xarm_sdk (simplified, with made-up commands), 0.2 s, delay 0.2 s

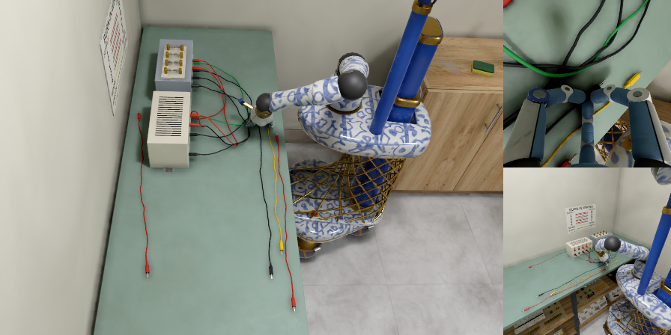R 386 85 5, 5 -52 -85, -82 -52 26, 9, tips 0 -12 132, 12 7 131, -9 6 133. Base. Camera 438 1528 1397, -2 -65 -76, -100 -6 7
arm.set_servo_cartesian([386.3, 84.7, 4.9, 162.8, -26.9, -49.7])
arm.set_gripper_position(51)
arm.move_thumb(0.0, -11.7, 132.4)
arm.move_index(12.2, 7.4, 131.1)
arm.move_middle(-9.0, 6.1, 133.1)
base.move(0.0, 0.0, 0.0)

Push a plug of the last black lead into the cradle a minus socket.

arm.set_servo_cartesian([385.8, 83.9, 14.8, 162.3, -26.9, -49.6])
arm.set_gripper_position(0)
arm.move_thumb(0.0, -6.7, 129.4)
arm.move_index(6.5, 3.9, 127.6)
arm.move_middle(-2.0, 1.1, 127.1)
